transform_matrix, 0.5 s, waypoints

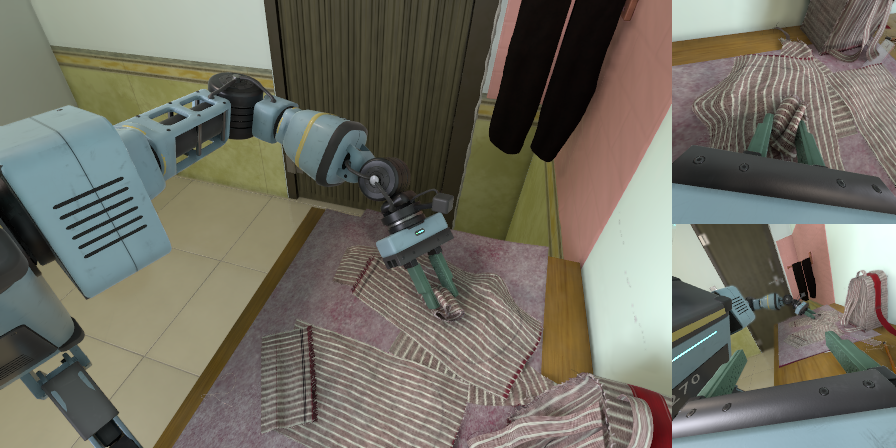R 467 -39 230, -34 94 -7, 94 33 -11, 110. L 407 590 22, 73 -18 -66, -24 -97 0, 30. Camera 581 179 533, -53 54 -65, 73 68 -3
right matrix: 0.085 0.937 -0.338 0.467 0.104 0.329 0.938 -0.039 0.991 -0.115 -0.069 0.230; gripper: 0.110
left matrix: 0.642 -0.238 0.729 0.407 -0.154 -0.971 -0.182 0.590 0.751 0.005 -0.660 0.022; gripper: 0.030

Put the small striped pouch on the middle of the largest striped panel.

left matrix: 0.643 -0.240 0.727 0.407 -0.156 -0.971 -0.183 0.590 0.750 0.004 -0.661 0.022; gripper: 0.073
